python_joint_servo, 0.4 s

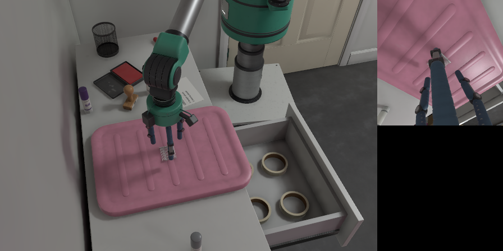R joints -62 62 5 44 0 69 56, 494 891 995, 0 0 -100, 12 -99 0, 83. Torso joints 185. Camera 500 1661 1952, -6 -66 -75, -99 11 -1
arm.servo_j([-1.090, 1.081, 0.080, 0.775, 0.000, 1.206, 0.972])
arm.gripper.move(0.083)
torso.move(0.185)

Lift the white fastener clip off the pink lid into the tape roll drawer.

arm.servo_j([-1.091, 1.090, 0.081, 0.770, 0.000, 1.201, 0.972])
